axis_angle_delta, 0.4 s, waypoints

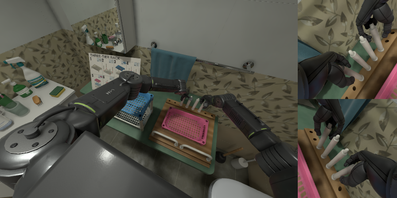R 666 -85 102, 0 0 -100, 89 46 0, 28, tips 13 19 104, 20 60 106, 5 60 106, -9 34 56, -18 33 50. L 660 50 104, -1 -1 -100, -97 23 0, 26, tips 13 -21 104, 20 -59 105, 6 -59 105, -8 -34 55, -18 -33 50. Base. Head 28 52. Camera 122 36 708, 54 29 -79, 48 -88 0

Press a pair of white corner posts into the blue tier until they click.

right position: 0.0 0.0 -2.2; rotation: -0.14 -0.93 -0.34 0.2; gripper: 2.9; thumb: 0.0 -0.1 0.0; index: 0.0 0.0 0.0; middle: 0.0 0.0 -0.1; ring: 0.0 0.0 0.0; little: 0.0 0.0 0.0
left position: 0.0 0.0 -2.2; rotation: 0.25 -0.95 0.16 0.2; gripper: 2.9; thumb: 0.0 0.2 0.0; index: 0.0 0.0 0.0; middle: 0.0 0.0 0.0; ring: 0.0 0.0 0.0; little: 0.0 0.0 0.0
base: 0.0 0.0 0.0
